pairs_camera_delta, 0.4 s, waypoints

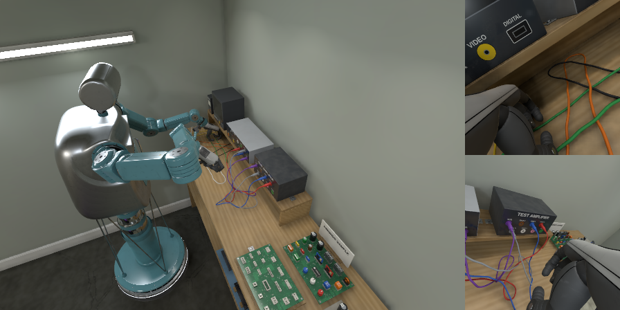R -82 64 1080, 15 65 75, 85 30 -43, 11, tips 17 28 106, 18 66 108, 7 43 74. L -110 -93 1611, 12 88 45, -93 25 -26, 10, tips 17 -29 107, 18 -65 108, 6 -43 75. Base. Camera 1743, -4 -78 -62

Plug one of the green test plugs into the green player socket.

R: position x=+0 y=+1 z=+0 grip=+1 thumb thumb_x=-1 thumb_y=+0 thumb_z=-1 index index_x=+0 index_y=+1 index_z=+0 middle middle_x=+0 middle_y=+0 middle_z=+0 | L: position x=+1 y=+2 z=+2 rotation rx=+0.1 ry=+0.0 rz=+0.0 thumb thumb_x=+1 thumb_y=+0 thumb_z=+0 index index_x=+0 index_y=+0 index_z=+0 middle middle_x=+0 middle_y=+0 middle_z=+0 | base forward=+0 left=+0 turn_left=+0.0
